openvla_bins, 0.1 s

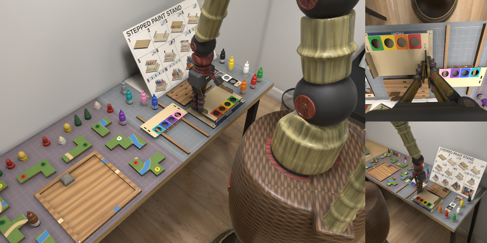R 67 -63 1269, 0 70 72, -67 53 -52, 3. Base. Camera 1722, 0 -69 -72

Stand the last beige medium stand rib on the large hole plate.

128 128 128 128 128 128 35 128 128 128
